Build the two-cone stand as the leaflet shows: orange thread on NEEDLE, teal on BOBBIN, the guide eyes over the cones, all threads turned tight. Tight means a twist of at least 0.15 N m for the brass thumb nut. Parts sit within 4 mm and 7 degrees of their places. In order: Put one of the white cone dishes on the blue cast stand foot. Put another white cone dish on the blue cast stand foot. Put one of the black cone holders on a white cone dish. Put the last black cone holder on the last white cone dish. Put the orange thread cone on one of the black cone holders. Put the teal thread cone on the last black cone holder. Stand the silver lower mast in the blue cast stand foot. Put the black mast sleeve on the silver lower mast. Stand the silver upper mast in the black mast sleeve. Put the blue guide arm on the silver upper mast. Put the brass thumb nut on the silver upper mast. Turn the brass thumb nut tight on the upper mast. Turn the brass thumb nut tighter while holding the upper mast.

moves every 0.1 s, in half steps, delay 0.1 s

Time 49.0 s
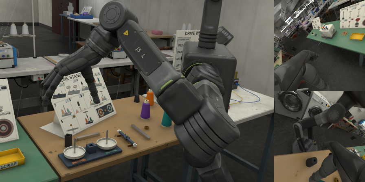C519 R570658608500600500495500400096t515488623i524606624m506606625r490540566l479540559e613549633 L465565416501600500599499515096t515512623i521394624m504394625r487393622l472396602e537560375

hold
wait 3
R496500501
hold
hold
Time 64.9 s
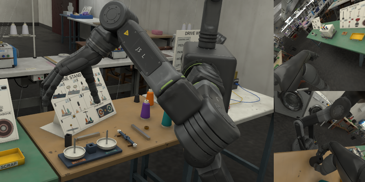C519 R570666608500600499495499400026t515525624i524566625m506566625r490541558l479540553e606554638 L466565416500600500599499515096t515512623i521394624m504394625r487393622l472396602e537560375

R443452484500496500500t502515496r499501499e496494501
R410470477500492500500t502516496i499491498m499493498l500501499e461518524
R388486470500490498500r500501499e433540538
R380496465500490500500m499492497r500501499
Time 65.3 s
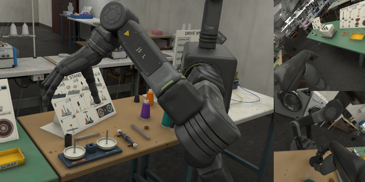C519 R558659604500600500499500400026t515525624i524566626m506566625r490542557l478541551e606553638 L466565415500600501599500515096t515512623i521394624m504394625r487393622l472396602e537560375

R379498461500490500500t502517496r500501499
R380494457500488500500t502518495i498490497
R384490453500488500500
R385482448500488502500r500501500
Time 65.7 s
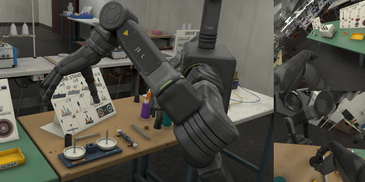C519 R536658597501600500506500400025t516525624i524566626m506566625r490543556l478542551e588562645 L465565416500600500599499515096t515512623i521394624m504394625r487393622l472396602e537560375

R389474448500488502500
R394466443500486502500
R400460440500486500500
R402454436500486500500e389516490
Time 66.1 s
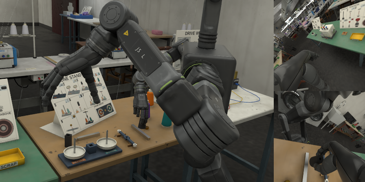C519 R516653586500600500515500401025t516525624i524566626m505566625r490543556l478542551e568569648 L465565415500600500599500515096t515512623i521394624m504394625r487393622l472396602e537560375

R405452433500488500500e386506482
R407452429500488502500
R410454426500488500500
R412456426498486500500
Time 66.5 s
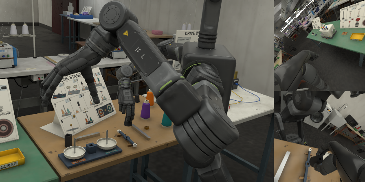C519 R498645573500600500523500403025t516525624i524566626m505566625r490543556l478542551e546572644 L465565415501600500599499515096t515512623i521394624m504394625r487393622l472396602e537560375

R412458424498486500500t501517495
R410464422500486502500
R410468422500488502500
R410474422500488502500
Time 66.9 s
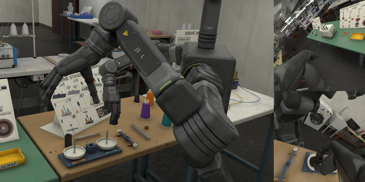C519 R481637558500600500532500405025t515525624i524566626m505566625r490543556l478542551e525572635 L465565415501600500599499515096t515512623i521394624m504394625r487393622l472396602e537560375

R409478420498488500500
R407484421500488500500
R409490420500488500500
R407496421500490502500
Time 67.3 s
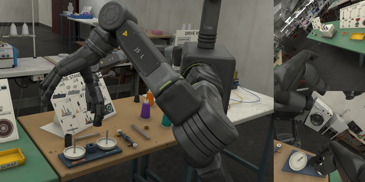C519 R464634543501600500539499408025t515525624i524566626m505566625r490543556l478542551e507573619 L465565415501600500599499515096t515512623i521394624m504394625r487393622l472396602e537560375

R412504422500490502500
R424514434500492502500
R440522448498494502500
R463524469
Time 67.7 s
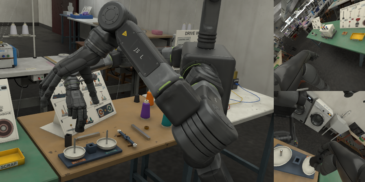C519 R448636528501600500545500411025t515525624i524566626m505566625r490543556l478542551e494575598 L465565415501600501599499515096t515512623i521394624m504394625r487393622l472396602e537560375

R482522485500498502500
R493514495
hold
R500500502
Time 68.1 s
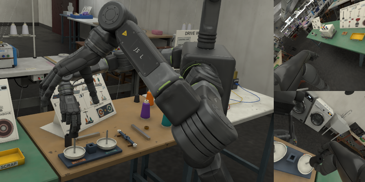C519 R444640525500600500546500411025t515525624i524566626m505566625r490543556l478542551e491578588 L465565415501600500599499515096t515512623i521394624m504394625r487393622l472396602e537560375

Rt500517495m501493497
hold
R502498502
hold
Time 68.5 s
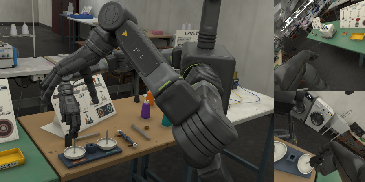C519 R443640525500600500546500411025t514525624i524565626m507566625r490543556l478542551e491578588 L465565415501600501599499515096t515512623i521394624m504394625r487393622l472396602e537560375

hold
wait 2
R506496501t503517496m499492497
R507496503
hold
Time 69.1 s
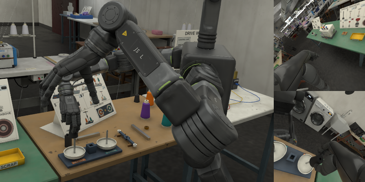C519 R444640525500600500546500411025t514525624i524565626m507566625r490543556l478542551e491578588 L465565415501600501599499515096t515512623i521394624m504394625r487393622l472396602e537560375

R503498504
hold
hold
R504502501500500498500
R506506499501500494500
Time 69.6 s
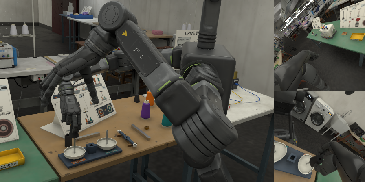C519 R444640525500600500546500411025t514525624i524565626m506566625r490543556l478542551e491578589 L465565415501600501599499515096t515512623i521394624m504394625r487393622l472396602e537560375

R506508499
R504506499
R504504501
R502504502
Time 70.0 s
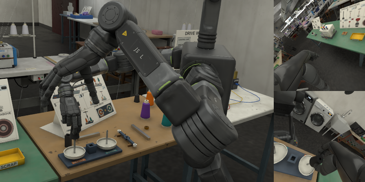C519 R445641525503600500546499411025t515525624i524565626m506566625r490543556l478542551e491578587 L465565415501600501599499515096t515512623i521394624m504394625r487393622l472396602e537560375

R502506502
R502508502
R502512502
R502516502
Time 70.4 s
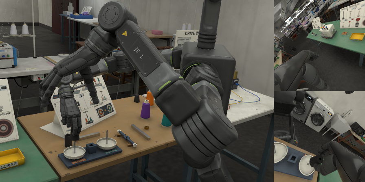C519 R445643525503600500546499411025t515525624i524565626m506566625r490543556l478542551e491579587 L465565415501600501599499515096t515512623i521394624m504394625r487393622l472396602e537560375

R502528502
R502538502
R502546502
R502548502
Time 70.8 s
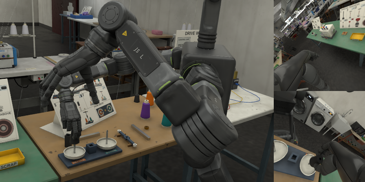C519 R445648525503600500546499411025t515525624i524565626m506566625r490543556l478542551e491582586 L465565415501600501599499515096t515512623i521394624m504394625r487393622l472396602e537560375

R502548502
R502546502
R502534502
R502522502t503518496
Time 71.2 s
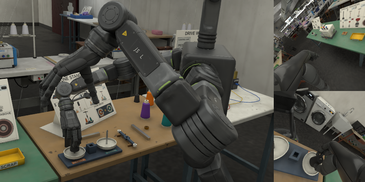C519 R445657525503600500546499411025t515525624i524565626m506566625r490543556l478542551e492587583 L465565415501600501599499515096t515512623i521394624m504394625r487393622l472396602e537560375

hold
hold
hold
Rt501509498i499495499m500496499
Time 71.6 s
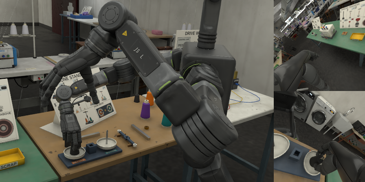C519 R445660525503600500546499411025t515525625i524565626m506566625r490543556l478542551e492588581 L465565415501600501599499515096t515512623i521394624m504394625r487393622l472396602e537560375

Rt500500499i500499500m500499500
Rt500499500i500501500m500501500
Rt500499500i500502500m500502500
Rt500499500i500503500m500503500
Rt500498500i500503500m500503500
Rt500492500i500509500m500508500r500498503l501498502
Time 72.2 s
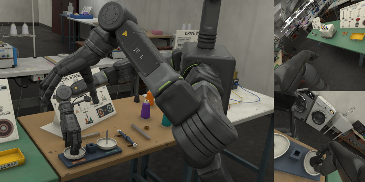C519 R445660525503600500546499411031t515522624i524568626m506569625r490543556l478542551e492589581 L465565415501600501599499515096t515512623i521394624m504394625r487393622l472396602e537560375

Rt500488500i500513500m500513500r500499503l501497503
Ri500512500m500512500r500498507l500498505
hold
Rm500503500r500500504l500500502
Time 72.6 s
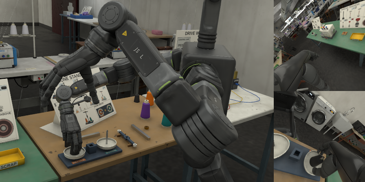C519 R445660525503600500546499411055t515511624i524581626m506582625r490541561l478539555e492589581 L465565415501600501599499515096t515512623i521394624m504394625r487393622l472396602e537560375

Rr500500502l501500502
Rr500500502
hold
Rl500500502
Rr500499501
R502488502
R500468502
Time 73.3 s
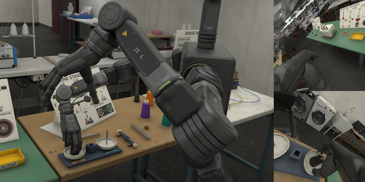C519 R445660525503600500546499411058t515510624i524583626m506583625r490541566l479539559e492589581 L465565415501600501599499515096t515512623i521394624m504394625r487393622l472396602e537560375

R504446512498498500500
R510432525498494500500
R522440553500486500500
R535460584500476500500
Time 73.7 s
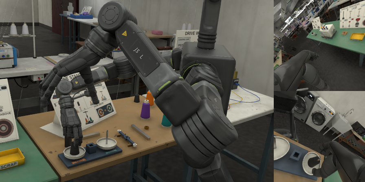C519 R445652526503600500547499412058t515510624i524583626m506583625r490540566l479539559e492584586 L465565415501600501599499515096t515512623i521394624m504394625r487393622l472396602e537560375

R544484607500470500500
R548496616500466500500
R548504616500462500500
R548510616500460500500
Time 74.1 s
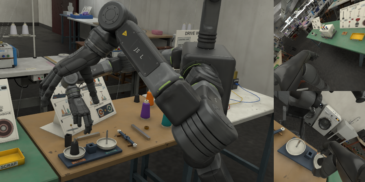C519 R452647544502600500562499421058t515510624i524583626m506583625r490540566l479539559e496581600 L465565415501600501599499515096t515512623i521394624m504394625r487393622l472396602e537560375

R549514614500460500500e530492554
R550516616502458500500e530490550
R547516612502458500500e531490546
R547518612500458498500
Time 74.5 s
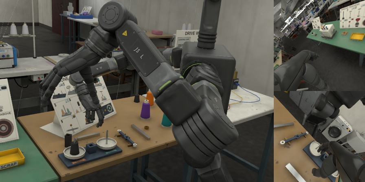C519 R460650566501600501580500440058t515510624i524583626m506583625r490540566l479539559e502579611 L465565415501600501599499515096t515512623i521394624m504394625r487393622l472396602e537560375

R545520611500458498500
R544522609500458498500
R544524605502458500500
R544524605502458500500
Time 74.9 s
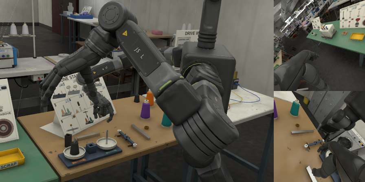C519 R468653586501600501593499464058t515510624i524583626m506583625r490540566l479539559e508579619 L465565415501600501599499515096t515512623i521394624m504394625r487393622l472396602e538560375

R542524605500456500500
R542524603500456500500
R540526605500458500500
R540524603500458500500
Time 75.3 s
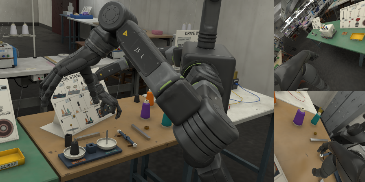C519 R476658606501600501600499492058t515510624i524583626m506583625r490540566l479539559e515578626 L465565415501600501599499515096t515512623i521394624m504394625r487393622l472396602e538560375

R540522605500458500500
R540520603500458500500
R540516603502458500500e541484530
R538514604500458500500
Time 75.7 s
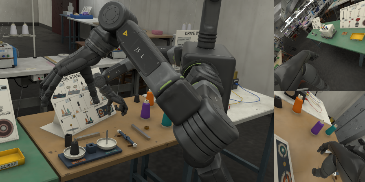C519 R483663626500600500598499519058t515510624i524583626m506583625r490540566l479539559e523577632 L465565415501600501599499515096t515512623i521394624m504394625r487393622l472396602e538560375

R538508606500458502500
R538504610500458502500
R538498610500458500500
R537494612502456500500
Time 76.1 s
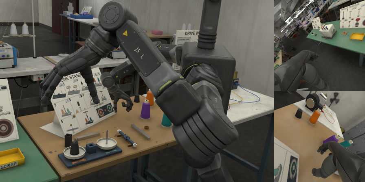C519 R490665645500600500589500545058t515510624i524583626m506583625r490540566l479539559e532575638 L465565415501600501599499515096t515512623i521394624m504394625r487393622l472396602e537561375

R537490612502458500500
R537486612500458500500
R537480616500458500500
R537476616500458500500
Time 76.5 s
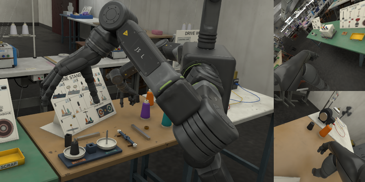C519 R497664667500600500574500568058t515510624i524583626m506583625r490540566l479539559e543572643 L465565416501600500599499515096t515512623i521394624m504394625r487393622l472396602e537561375

R537474616502460502500
R537474614502462500500
R535474614500462500500e542486508
R533474614500464500500
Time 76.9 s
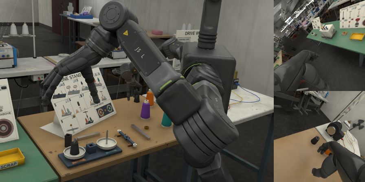C519 R504659689500600500553500585058t515510624i524583626m506583625r490540566l479539559e554569646 L465565416501600500599499515096t515512623i521394624m504394625r487393622l472396602e537561375

R530480607500468502500
R528488591502476502500
R518500568502484502500
R510508543
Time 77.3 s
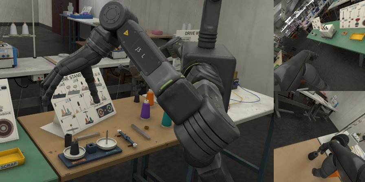C519 R510656709500600499534501594058t515510624i524583626m506583625r490540566l479539559e559568647 L465565416501600500599499515096t515512623i521394624m504394625r487393622l472396602e538560375

R503512522
R501508508500500500500
hold
hold
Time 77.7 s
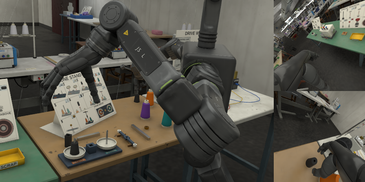C519 R511658715500600500531500595058t515510624i524583626m506583625r490540566l479539559e556570647 L465565416501600500599499515096t515512623i521394624m504394625r487393622l472396602e538560375

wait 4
R495498497
hold
hold
hold
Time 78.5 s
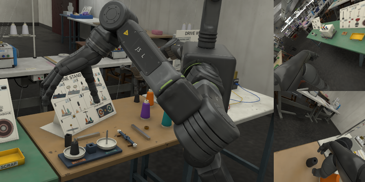C519 R511658715500600500531500595058t515510624i524583626m506583625r490540566l479539559e556570647 L465565416501600500599499515096t515512623i521394624m504394625r487393622l472396602e538560375

R500510498t500502500i500499500m500498500
R500522498i500500499m500499500
R500532498t501508500i500497500m500496500r500500499l500500499
R500532500t500501500i500500499m500499500r500501500l501500500
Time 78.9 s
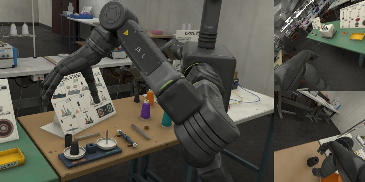C519 R511661715500600500531500595055t515512624i524582625m506582625r490540566l479539559e555571646 L465565416500600500599499515096t515512623i521394624m504394625r487393622l472396602e538560375

R500532500t500507500i500496500m500496500r500500499
R500530498t500499500i500498500m500499500r500500501l500500501
R500524498502500500500
R500514498
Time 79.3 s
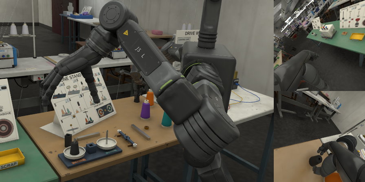C519 R511667715500600500531500595048t515516624i524579625m506579625r490540566l479539559e552575645 L465565416501600500599499515096t515512623i521394624m504394625r487393622l472396602e538560375

R500504500t500499500
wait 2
Rt500503500i500497500m500497500
Rt500505500i500495500m500495500
Rt500505500i500495500m500495500
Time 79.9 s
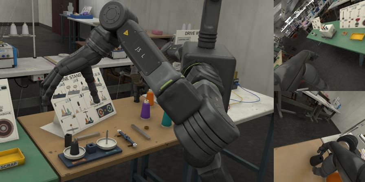C519 R511668715500600500531500595049t515515624i524578625m506579625r490540566l479539560e551576645 L465565416501600500599499515096t515512623i521394624m504394625r487393622l472396602e538560375

Rt500505500i500495500m500495500
Rt500504500i500495500m500495500
Rt500504500i500495500m500495500
Rt500504500i500495500m500495500
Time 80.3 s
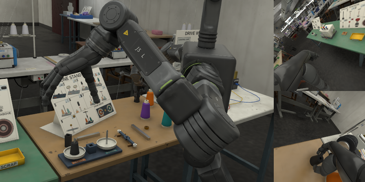C519 R511668715500600500531500595036t515521625i524572625m506572625r490540566l479539560e551576645 L465565416501600500599499515096t515512623i521394624m504394625r487393622l472396602e538560375

Rt500504500i500495500m500495500
Rt500505500i500495500m500495500
Rt499500500i500495500m500499500
Rt500504499i500498499m500498499
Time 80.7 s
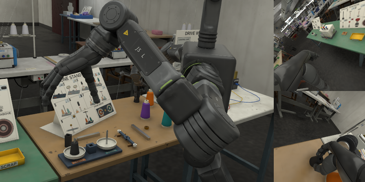C519 R511668715500600500531500595028t515524625i524566626m506567626r490540566l479539560e551576645 L465565416501600500599499515096t515512623i521394624m504394625r487393622l472396602e538560375

Rt501511498i499496499m500495498r500500498l500500498
Rt502518495i499494498m500492497r500500497l501500497
Rt502519495i499492498m500491497
Ri499491497m500490496r500500497l501501497
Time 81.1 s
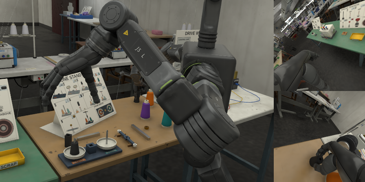C519 R511668715500600500531500595026t515525624i524565625m506566625r490540565l479539558e551576645 L465565416501600500599499515096t515512623i521394624m504394625r487393622l472396602e538560375

Rr500500497
Rr500500497l500500498
Rm499490497r500500497l500500498
hold
Rr500501497l500501498
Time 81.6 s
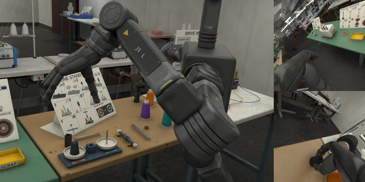C519 R511668715500600500531500595025t515526624i524565625m506566625r491540560l479540554e551576645 L465565416501600500599499515096t515512623i521394624m504394625r487393622l472396602e538560375

R500488498
R500468498
R498446486500504500500t501518495r499501498l500501498
R496432462500510500500
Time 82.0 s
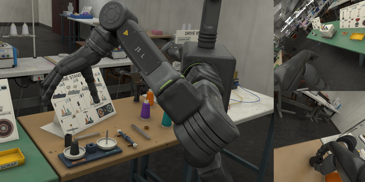C519 R511665715500600500531500595025t516526624i524565625m506566626r491541558l479540552e552575645 L465565416501600500599499515096t515512623i521394624m504394625r487393622l472396602e538560375

R494432430500518500500
R492438402500524500500r500502499l500501500
R489450386500530500500
R488460378498534500500
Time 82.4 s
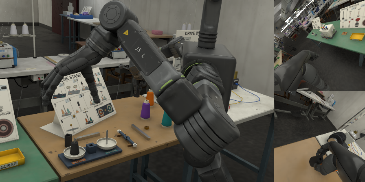C519 R510653701500600501542499591025t515526624i524565625m506566626r490542556l478542551e561568647 L465565416501600500599499515096t515512623i521394624m504394625r487393622l472396602e538560375

R487466374498536500500
R487472373498538498500
R487478371498538498500e474492500
R485484369498538498500
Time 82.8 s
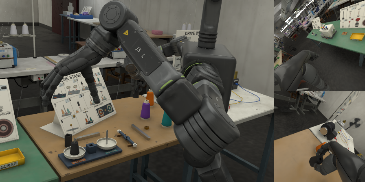C519 R508647678499600501562500579025t515526624i524565625m506566626r490543556l478542551e564566648 L465565416501600500599499515096t515512623i521394624m504394625r487393622l472396602e538560375

R483490371498536498500
R483496371498536498500
R481502371498536498500
R479506370498534498500e436502489
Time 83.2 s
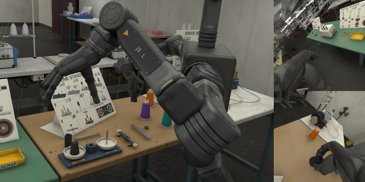C519 R506645654500600501578500562025t515526624i524565625m506566626r490543556l478542551e557565647 L465565416501600500599499515096t515512623i521394624m504394625r487393622l472396602e538560375

R477508370498530498500e429506484
R475508372498522498500e426508481
R473508371498516500500e419510474
R469508371
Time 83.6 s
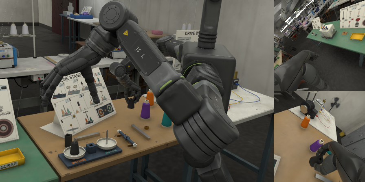C519 R502647630500600501588500548025t515526624i524565625m506566626r490543556l478542551e545567644 L465565415501600500599499515096t515512623i521394624m504394625r487393622l472396602e537560375

R467502373
R465498376498500498500
R463492376
R460486379e406498439
